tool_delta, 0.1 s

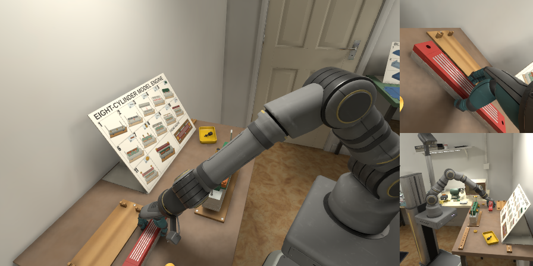R -125 508 310, 0 100 0, -94 0 34, 33, tips 13 17 105, 20 62 106, 6 62 106. Base. Camera 521, -1 54 84, 100 1 0

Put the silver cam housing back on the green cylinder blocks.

R500500500500500500481t502526492i499487497m499488496 B500500500
